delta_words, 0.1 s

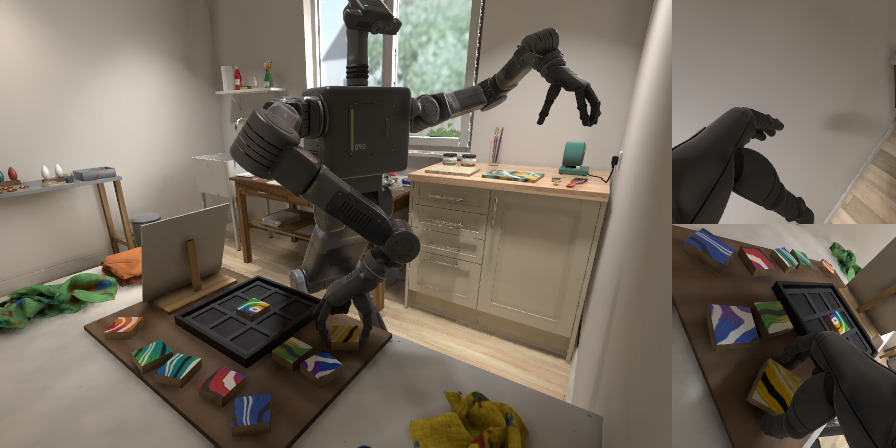R 9 435 609, -1 100 0, -100 -1 4, 68, tips 15 5 124, 24 88 126, 6 88 125, -10 40 66, -22 39 60. L 590 40 942, 0 100 -1, -49 1 87, 96, tips 15 12 123, 21 -106 124, 4 -106 125, -13 -107 122, -28 -104 102. Base. Camera 470, -1 31 95, 100 2 0

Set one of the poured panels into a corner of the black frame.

R right 0 close 6t500505500i500495500m500495500r500500500l500500500 L right 0
